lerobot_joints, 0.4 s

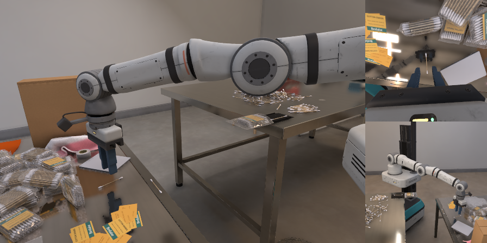R joints -87 89 13 0 78 118, 100 770 534, 1 0 -100, 51 86 1, 30. Torso joints 261. Camera -372 421 838, 91 26 -31, 26 -96 -4
{"j1.pos": -87.1, "j2.pos": 89.4, "j3.pos": 12.8, "j4.pos": -0.4, "j5.pos": 77.7, "j6.pos": 117.9, "grip.pos": 28, "t1.pos": 261.3}

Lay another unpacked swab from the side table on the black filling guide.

{"j1.pos": -87.1, "j2.pos": 90.4, "j3.pos": 12.2, "j4.pos": -0.4, "j5.pos": 77.1, "j6.pos": 117.9, "grip.pos": 28, "t1.pos": 263.7}
